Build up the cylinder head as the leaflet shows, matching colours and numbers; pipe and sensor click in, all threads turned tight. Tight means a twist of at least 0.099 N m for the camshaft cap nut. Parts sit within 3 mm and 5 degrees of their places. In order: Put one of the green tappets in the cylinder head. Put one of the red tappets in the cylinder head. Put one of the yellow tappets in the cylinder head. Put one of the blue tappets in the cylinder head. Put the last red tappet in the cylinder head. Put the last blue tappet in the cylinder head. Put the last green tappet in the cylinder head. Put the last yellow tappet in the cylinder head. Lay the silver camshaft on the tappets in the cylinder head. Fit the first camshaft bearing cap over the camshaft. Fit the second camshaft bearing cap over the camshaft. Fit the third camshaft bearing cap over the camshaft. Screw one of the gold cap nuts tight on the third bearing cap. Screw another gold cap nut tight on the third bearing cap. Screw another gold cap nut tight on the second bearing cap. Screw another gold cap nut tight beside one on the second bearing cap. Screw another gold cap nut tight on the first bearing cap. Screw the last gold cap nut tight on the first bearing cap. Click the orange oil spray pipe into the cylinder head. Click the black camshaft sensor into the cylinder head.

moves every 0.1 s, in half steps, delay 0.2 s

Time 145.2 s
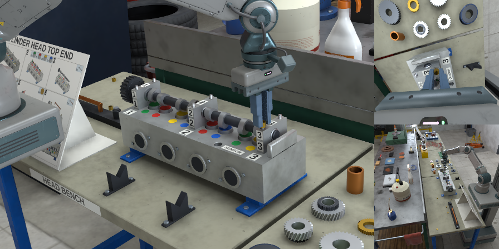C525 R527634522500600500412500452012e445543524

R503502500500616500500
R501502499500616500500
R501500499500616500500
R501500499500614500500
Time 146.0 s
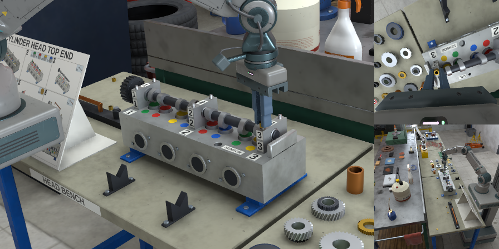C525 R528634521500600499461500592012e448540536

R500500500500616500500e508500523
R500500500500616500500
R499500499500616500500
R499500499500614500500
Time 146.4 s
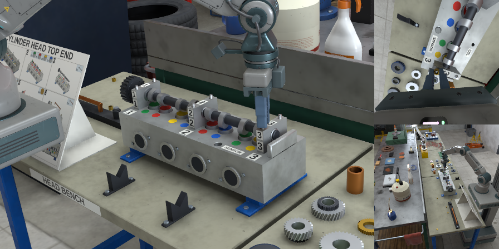C525 R528633521499600499543501590012e450539542

R499500501500614500500
R499500501500616500500
R499500501500616500500
R499500501500616500500
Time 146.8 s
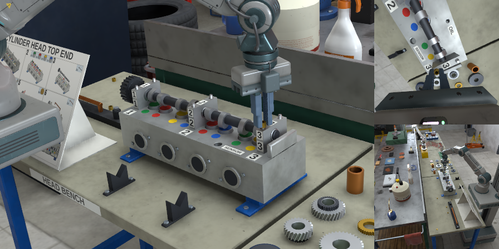C525 R528633521499600500596501529012e452539548

R499500501500616500500
R499500501500616500500
R499498501500616500500e505504523
R499498501500616500500
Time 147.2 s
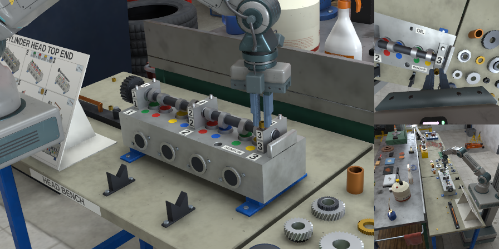C525 R527633521499600500585501448012e454540554

R500498503500614500500
R500498503500608500500
R501498501500570500500
hold
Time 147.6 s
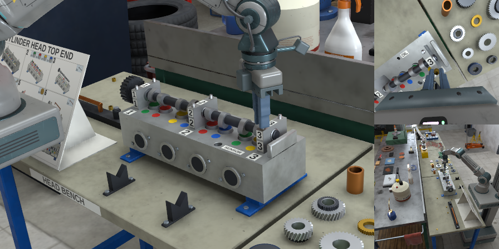C525 R527633521500600500519500402012e455542559

hold
hold
R500498500500500500511
hold
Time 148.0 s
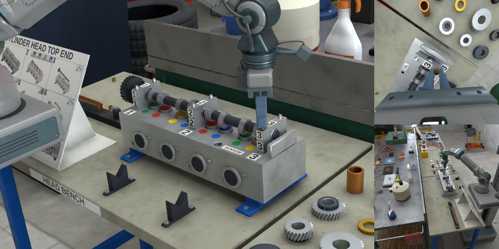C525 R527633521500600500488500401012e456543561

hold
hold
R500500500500474500500
R500500500500430500500
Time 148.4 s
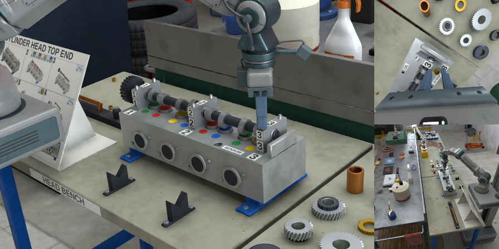C525 R527633521500600500487500401023e456542561

R500500500500398500500
R500500500500386500500
R500500500500384500500
R500500500500384500500
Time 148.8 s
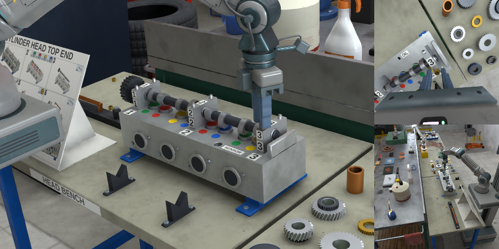C525 R528633521499600500539500408023e455541559

R500500500500384500500
R500500500500384500500e491494464
R500500500500384500500
R500498497500384500500
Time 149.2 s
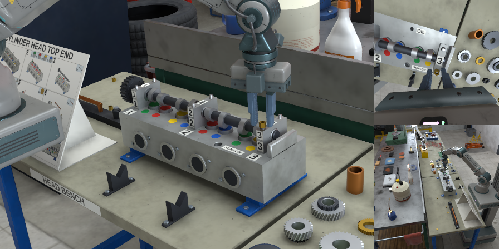C525 R528633521499600499595501468023e453540553

R500498500501384501500
R501500501501384501500
R500500500500384500500
R500500500500386500500
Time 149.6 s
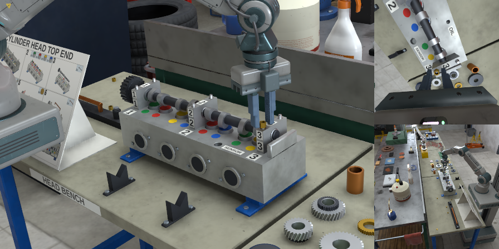C525 R528633521499600499592501540023e451539547

R500500500500386500500
R500502500500384500500
R500500500500384500500
R500498500500384500500
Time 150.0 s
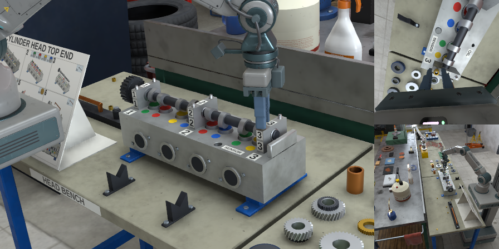C525 R528634521499600499522501597023e450539541

R500500500500384500500e491506464
R500500500500384500500
R499500499500386500500
R499500501500386500500
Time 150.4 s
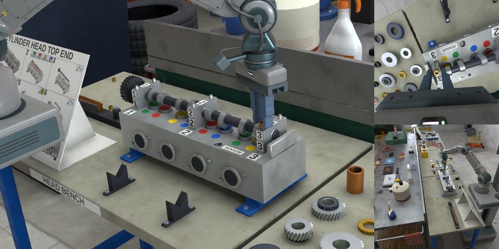C525 R528634521500600499442501582023e448540535

R499502501500384500500
R500500500500384500500
R500500500500384500500
R500500500500384500500
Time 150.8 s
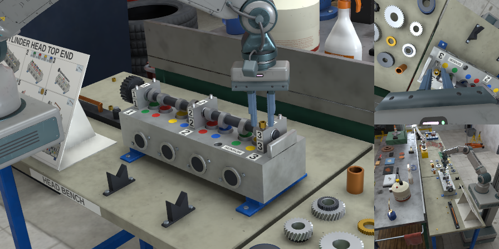C525 R528634521500600500401500512023e446541529

R500502500500384500500
R500500500500384500500e495518469
R500500500500384500500
R500500500500386500500
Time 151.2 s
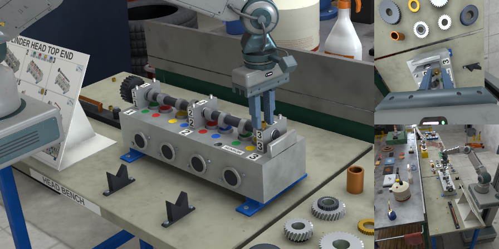C525 R528634521500600500418500442023e445544524

R500500500500410500500
R499500501500454500500
hold
hold
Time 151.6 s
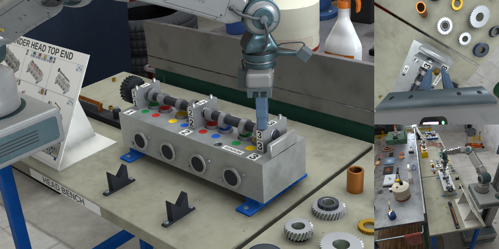C525 R528634522499600500486500401023e444547518

R500500500500500500500
hold
hold
R500500500500500500486
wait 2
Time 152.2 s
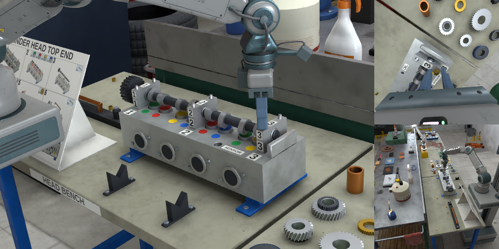C525 R528634522499600500488500401023e444548518

R500500500500500500495
hold
R500500500500500500504
R500500500500526500500
R500500500500570500500
R500500500500602500500
R500500500500614500500e504486521
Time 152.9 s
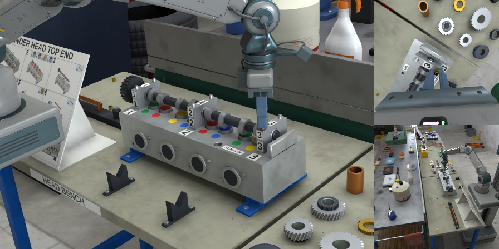C525 R528634522499600500481500402012e444547519

R500500500500616500500
R500498500500616500500
R500498500499616501500
R500498500499616501500
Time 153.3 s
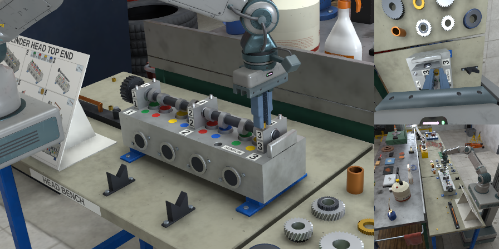C525 R528634522500600500418500443012e445544523

R500498500500616500500
R500498500500616500500e507492521
R500498500500616500500
R500498500500616500500
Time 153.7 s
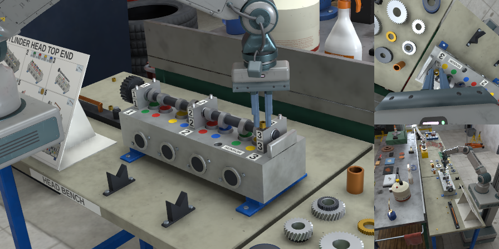C525 R528634521500600500403500523012e447541529

R500498500500616500500
R500498500500614500500
R500498500500614500500
R500498500500616500500
